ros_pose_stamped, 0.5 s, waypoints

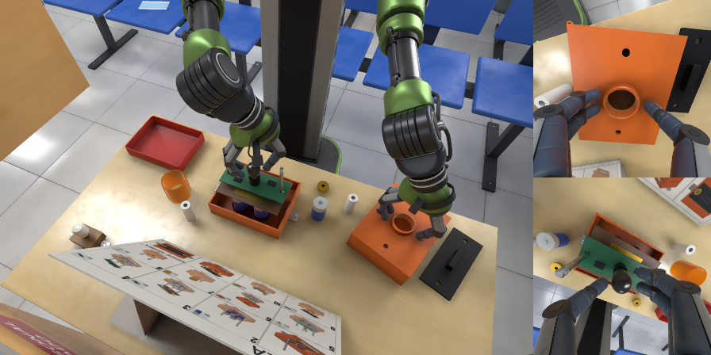R 509 34 147, 3 -7 -100, 43 -90 7, 38, tips 0 -28 145, 12 27 146, -12 27 146. L 515 361 74, 0 0 -100, 46 89 0, 59, tips 0 39 145, 12 -37 146, -12 -38 146. Base. Camera 888 181 693, -54 -17 -82, -27 96 -2
right_pose: {position: {x: 0.5093, y: 0.0338, z: 0.1475}, orientation: {x: 0.974, y: 0.223, z: 0.006, w: 0.035}}
right_gripper: {position: 0.0382}
right_thumb: {thumb_x: 0.0000, thumb_y: -0.0283, thumb_z: 0.1449}
right_index: {index_x: 0.0115, index_y: 0.0272, index_z: 0.1460}
right_middle: {middle_x: -0.0115, middle_y: 0.0267, middle_z: 0.1461}
left_pose: {position: {x: 0.5152, y: 0.3609, z: 0.0744}, orientation: {x: -0.238, y: -0.971, z: 0.002, w: 0.000}}
left_gripper: {position: 0.0592}
left_thumb: {thumb_x: 0.0000, thumb_y: 0.0388, thumb_z: 0.1454}
left_index: {index_x: 0.0115, index_y: -0.0374, index_z: 0.1461}
left_middle: {middle_x: -0.0115, middle_y: -0.0376, middle_z: 0.1461}
base: {forward: 0.0000, left: 0.0000, turn_left: 0.000}

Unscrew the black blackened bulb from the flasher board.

right_pose: {position: {x: 0.5104, y: 0.0342, z: 0.1477}, orientation: {x: 0.914, y: -0.404, z: -0.010, w: 0.029}}
right_gripper: {position: 0.0399}
right_thumb: {thumb_x: 0.0000, thumb_y: -0.0286, thumb_z: 0.1449}
right_index: {index_x: 0.0115, index_y: 0.0282, index_z: 0.1470}
right_middle: {middle_x: -0.0115, middle_y: 0.0273, middle_z: 0.1462}
left_pose: {position: {x: 0.5149, y: 0.3608, z: 0.0737}, orientation: {x: -0.238, y: -0.971, z: 0.004, w: 0.001}}
left_gripper: {position: 0.0599}
left_thumb: {thumb_x: 0.0000, thumb_y: 0.0384, thumb_z: 0.1459}
left_index: {index_x: 0.0115, index_y: -0.0378, index_z: 0.1461}
left_middle: {middle_x: -0.0115, middle_y: -0.0377, middle_z: 0.1460}
